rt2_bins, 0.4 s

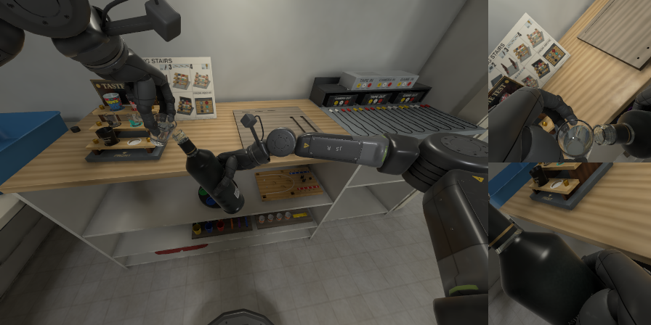R 451 27 75, -51 68 -53, 86 44 -27, 58, tips 12 12 124, 20 84 125, 4 85 126, -13 89 122, -28 99 105. L 478 108 253, 2 4 -100, -98 18 -1, 39, tips 15 -19 124, 24 -74 125, 6 -72 125, -11 -43 56, -22 -42 51. Base. Head -9 34. Camera 146 -13 421, 73 -12 -67, -15 -99 2

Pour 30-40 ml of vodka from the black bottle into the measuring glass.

0 128 128 128 128 128 128 140 128 128 128 128 128 128 128 128 128 128 128 128 128 128 128 128 128 128 128 128 128 190 128 128 128 128 128 128 128 128 128 128 128 128 128 128 128 128 128 128 128 128
